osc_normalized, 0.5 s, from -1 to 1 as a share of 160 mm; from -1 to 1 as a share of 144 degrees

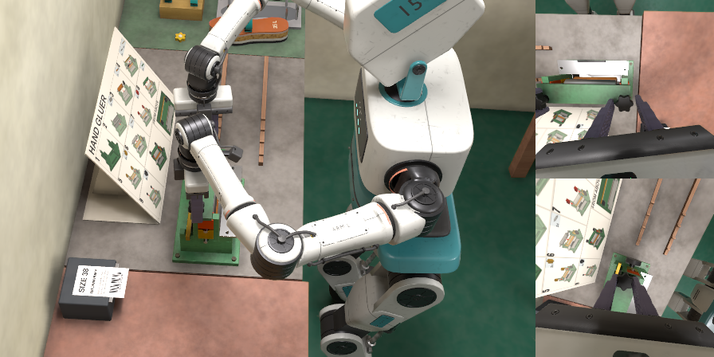R 491 -69 191, 0 1 -100, -99 -14 0, 34. L 497 123 191, 0 0 -100, -13 99 0, 49. Base. Camera 407 1136 1616, -4 -61 -79, -100 -1 5

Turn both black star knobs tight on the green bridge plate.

[0.000, 0.000, 0.000, 0.000, 0.000, 0.000, 0.61, -0.003, -0.003, -0.001, 0.000, 0.003, 0.141, 0.81, 0.000, 0.000, 0.000]
